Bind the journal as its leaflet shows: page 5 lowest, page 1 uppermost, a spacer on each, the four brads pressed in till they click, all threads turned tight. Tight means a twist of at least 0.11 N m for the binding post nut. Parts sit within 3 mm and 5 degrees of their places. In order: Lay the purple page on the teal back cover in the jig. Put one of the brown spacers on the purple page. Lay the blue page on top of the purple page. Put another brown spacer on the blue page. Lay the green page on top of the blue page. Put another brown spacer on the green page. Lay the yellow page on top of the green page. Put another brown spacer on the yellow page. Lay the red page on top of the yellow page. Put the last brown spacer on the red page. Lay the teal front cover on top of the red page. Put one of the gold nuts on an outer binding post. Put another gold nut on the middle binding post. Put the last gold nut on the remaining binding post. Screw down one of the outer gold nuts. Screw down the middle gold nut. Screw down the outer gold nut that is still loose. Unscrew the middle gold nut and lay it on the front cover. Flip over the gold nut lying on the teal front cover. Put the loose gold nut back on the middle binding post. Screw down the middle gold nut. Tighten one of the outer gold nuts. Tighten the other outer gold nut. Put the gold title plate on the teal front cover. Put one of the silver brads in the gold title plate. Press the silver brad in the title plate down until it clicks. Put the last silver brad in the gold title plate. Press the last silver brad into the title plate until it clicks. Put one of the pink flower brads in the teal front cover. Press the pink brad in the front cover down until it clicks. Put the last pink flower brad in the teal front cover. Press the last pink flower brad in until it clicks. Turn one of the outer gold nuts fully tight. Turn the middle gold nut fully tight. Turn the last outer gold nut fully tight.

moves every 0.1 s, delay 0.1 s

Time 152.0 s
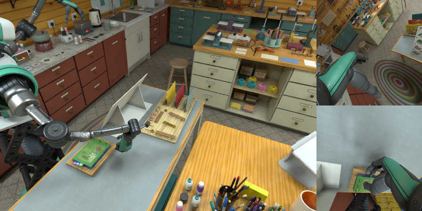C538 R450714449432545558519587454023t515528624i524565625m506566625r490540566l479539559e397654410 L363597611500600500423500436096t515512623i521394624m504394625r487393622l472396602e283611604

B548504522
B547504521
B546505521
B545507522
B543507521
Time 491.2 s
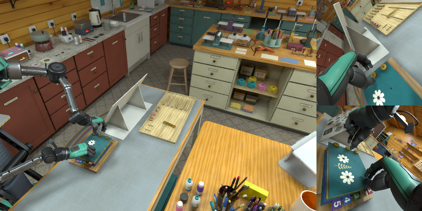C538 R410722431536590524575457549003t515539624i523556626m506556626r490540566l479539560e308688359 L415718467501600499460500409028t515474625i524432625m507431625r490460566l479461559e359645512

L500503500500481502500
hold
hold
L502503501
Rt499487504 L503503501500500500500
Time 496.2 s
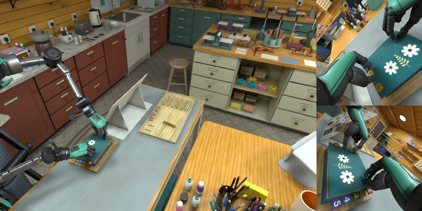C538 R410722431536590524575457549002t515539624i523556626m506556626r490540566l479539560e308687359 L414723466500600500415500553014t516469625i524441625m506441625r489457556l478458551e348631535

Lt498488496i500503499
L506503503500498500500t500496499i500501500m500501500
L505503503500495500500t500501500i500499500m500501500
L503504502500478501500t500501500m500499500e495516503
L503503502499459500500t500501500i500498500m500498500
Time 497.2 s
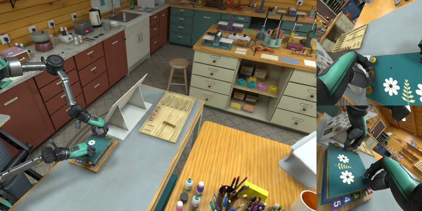C538 R410722431536590524575457549002t515539624i523556626m506556626r490540566l479539560e308688359 L414724467500600499405499469017t514471625i524440626m506439625r490459562l478461556e352641528

L502502500500440501500t503486496i499505498r500500497l501499497e518517451
L502502501500440501500t503486496i499505498m500506498r500500497
L501502500501441501500r500500497l500500498
L501503500501460501500l500500498
L501504500501485501500r500499497l500499498
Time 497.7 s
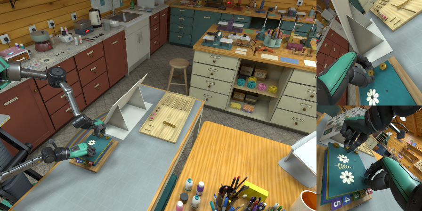C538 R410722431536590524575457549002t515539624i523556626m506556626r490540566l479539560e308687359 L415723467500600499476499403014t513469624i523441625m507440625r490459561l479460555e359650507

L502504501500517500500t502490497r500499497l500499498e501493510
Rt498485503 L503504501500541500500t502492498i499505499m499505498l500499498e497487529
L503504501500555500500t502491498i499506499r500499498e492484541
L504504501500559501500t502488497i499506498l500499499e488484543
Rt498485502 L504504501500560501500t501487497m500505498e485483543
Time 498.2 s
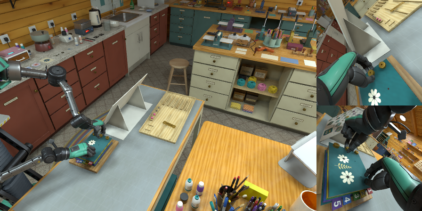C538 R410722431536590524575457549002t515539624i523556626m506556626r490540566l479539560e308688359 L414724467500600500448500414014t515469624i523441626m506440625r490458557l478459552e358647513

L504504501501560500500e482483541
L503504502501559500500t501486496e481483537
L503504502500559501500e482483531
L503504502500555501500e486484523
L503505502500551501500e493483513
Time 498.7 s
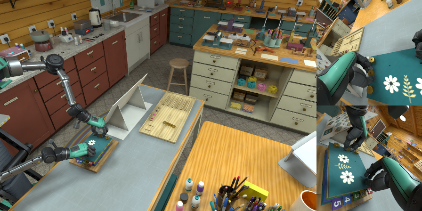C538 R410722431536590524575457549003t515538623i523556626m506556626r490540566l479539560e308688359 L414724466499600500400499498013t515469625i523441625m506441625r490457556l478458551e349639532

L504504502500542500500t500491498i500503499m500502499e500481504
L504502502t500498500i500501500m500501500
L504502502500501500500t500501500i499500500m500499500
L503503502500474501500t499501500i499499500e496517501
Rt499486503 L503502502499455500500t499502500i500498500m500498500
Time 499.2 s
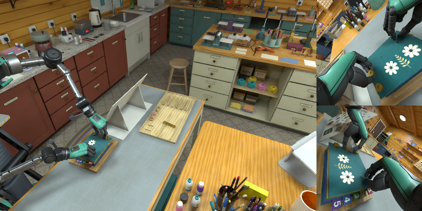C538 R410722431536590524575457549003t515538623i523556626m506556626r490540566l479539560e308687359 L414724466500600500413500549016t515471625i524440625m506441625r490457556l478458551e348633535

L504501502499443499500t500502500i500498500m500497500
L504500500499441498500t501493499i500501500m500499500r500502510l501503508e518517472
L503501499499440499500t501491499i501500500e523515462
L502501499500440500500t501493499i500502500m500501500r500501507
L502501499500440500500t502490497i500503499m500503499r499500500l500499500
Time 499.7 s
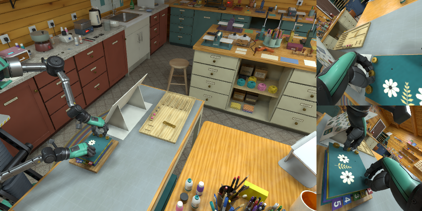C538 R410722431536590524575457549003t515538623i523556626m506556626r490540566l479539560e308688359 L414724467500600499407500463017t513471625i524439625m506438625r490460564l479461557e352643528

L502502499500440500500t503486495i499505498m500505498r500500497l501500497e518516450
Rt499486504 L502502500500440501500t503487496l501500497
L502502500500446501500t504487497i499505499r500500497l501500498
L502503500501468501500t504488497r500500497l500500498
L502504500501494501500i499506498m500504499l500500498
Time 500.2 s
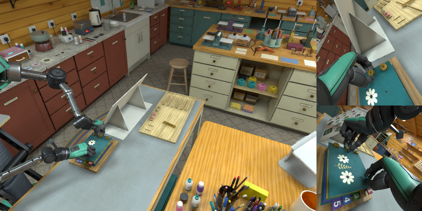C538 R410722431536590524575456549002t515539625i523556626m506556626r490540566l479539560e308688359 L414724467500600499481499402014t512468624i524439625m506440624r490460562l479461556e359651506

Rt498486502 L504504501500525500500r500500497l500500498
L504504501500546500500e495486533
L504503501500557500500r500499497l500499498e492481542
L505503501501559501500e488481543
L505504501501560501500e484483542
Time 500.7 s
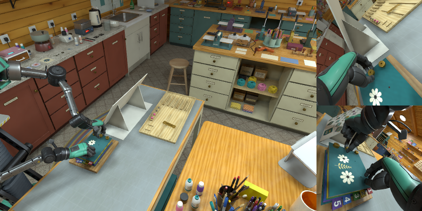C538 R410722431536590524575457549002t515539624i523556626m506556626r490540566l479539560e308688359 L414724467500600500444500417013t514468624i524440625m506441624r490459558l479460553e357648515

L505503501500560501500e482484539
L504504501500560501500t502487497m500502499r499499499l500499499e481483536
Rt499485502 L504504501500559500500e483483529
L504504501500555500500
L503505500500550501500e496481510
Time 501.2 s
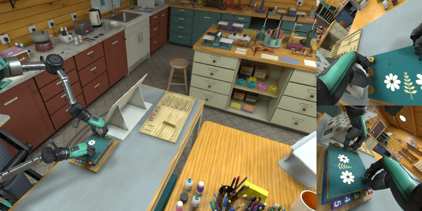C538 R410722431536590524575457549002t515539624i523556626m506556626r490540566l479539560e308688359 L414724467500600500400499504013t514469625i524440625m506442624r490458557l478459551e348640533

L504504500500537500500e502482502
L504504501499520500500e503489499
hold
Lt500487496i499505499r500499499l500499500
hold
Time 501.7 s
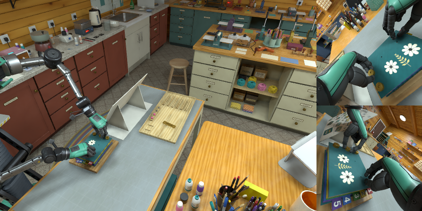C538 R410722431536590524575457549003t515538624i523556626m506556626r490540566l479539560e308688359 L414724467500600500415500553013t514469625i524440625m506442624r490458556l478459551e348633536

Rt499486503 Lt500490497i499504499m500501500
L504503501500499500500t500497499i500501499l500501500
L503502501500494500500t500501500i500500499m500499500r500501500
L503502501500476501500t500501500i500499500e496516501
L503502501500457501500t500502500i500498500m500498500
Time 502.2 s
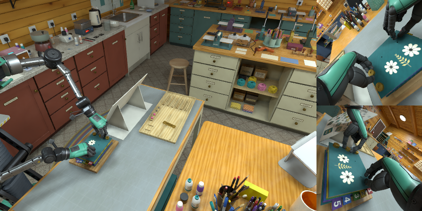C538 R410722431536590524575457549003t515538624i523556626m506556626r490540566l479539560e308688359 L414724467500600500414500551015t514470625i524439625m506441624r490458556l478459551e347634536

L503501501499445499500t501502500i500497500m500497500
L503500499499441498500t501498500i500501501m500500502r500502510l501502509e516518474
Rt499487504 L502501498499440499500i500503501m500502502
L502501499500440500500t501498500m500504501l501501507
L502502500500441501500i499506500m500506500e521516453
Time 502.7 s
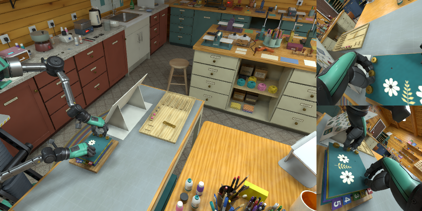C538 R410722431536590524575457549003t515538624i523556626m506556626r490540566l479539560e308688359 L414724467500600499403500476019t514472625i524437626m506439625r490460561l478461556e351644528

L502502500500441501500i499506499m500501499
Rt498486502 L501503499500441501500i500507499
L500503499500443501500t501492498i500501499m500504498e511514452
L499504499501462501500t501488497i499502499m500508497r500499498l500500498
Rt498486502 L500505499501488501500t501485496i498505498m500510496r500500497l501500497
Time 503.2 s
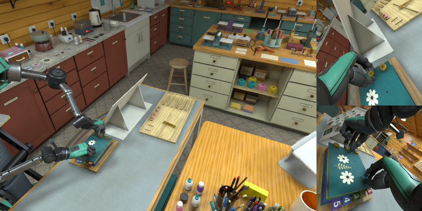C538 R410722431536590524575457549002t515539625i523556626m506556626r490540566l479539560e308687359 L415723467501600499478499402015t515471625i525443626m506440626r490460566l479461560e359652507

L502504500500520501500r500500497
Rt498486502 L503504500500544501500t501488497i498507498r500500497l501499497
L503504500500557501500m500508497r500500497e492484541
L503504500500559501500r500500497l500500498e489481543
L503504501500560501500t500487496r500499497l500500498e485481543
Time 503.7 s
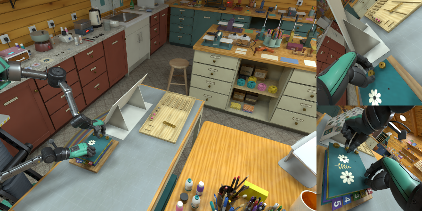C538 R410722431536590524575457549002t515539624i523556626m506556626r490540566l479539560e308688359 L415724467500600500456500410013t515470625i524443626m506441626r490460562l479460556e357649514

L502504501501560501500i499505498m499509496l500500498e482483541
L502504501501560500500t500486496r500499497l500499498e481483537
L502505502500559501500e482484531
L502505502500555501500e486483523
L502505502500550501500m500507497r500499499l500499499e493482513
